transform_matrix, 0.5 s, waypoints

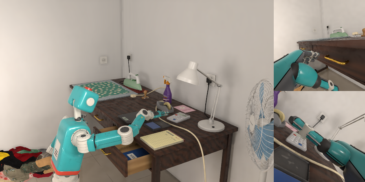R 611 -98 203, 61 20 -77, 79 -16 59, 61, tips 79 12 38, 16 82 76, 3 84 79, -12 95 65, -25 81 57. L 276 385 91, 87 5 -49, -19 -89 -42, 63, tips 10 8 81, 14 -69 82, 3 -70 83, -8 -70 80, -19 -69 68. Camera -281 -1344 832, 48 83 -28, 87 -50 0
right matrix: 0.009 0.790 0.612 0.611 0.966 -0.164 0.197 -0.098 0.257 0.590 -0.765 0.203; gripper: 0.061; thumb: 0.079 0.012 0.038; index: 0.016 0.082 0.076; middle: 0.003 0.084 0.079; ring: -0.012 0.095 0.065; little: -0.025 0.081 0.057
left matrix: 0.459 -0.187 0.869 0.276 -0.453 -0.890 0.048 0.385 0.764 -0.416 -0.493 0.091; gripper: 0.063; thumb: 0.010 0.008 0.081; index: 0.014 -0.069 0.082; middle: 0.003 -0.070 0.083; ring: -0.008 -0.070 0.080; little: -0.019 -0.069 0.068

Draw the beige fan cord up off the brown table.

right matrix: 0.081 0.819 0.569 0.653 0.928 -0.269 0.256 -0.124 0.362 0.507 -0.782 0.165; gripper: 0.062; index: 0.015 0.082 0.076; ring: -0.011 0.095 0.065; little: -0.026 0.081 0.056
left matrix: 0.459 -0.186 0.869 0.275 -0.453 -0.890 0.048 0.385 0.764 -0.416 -0.493 0.091
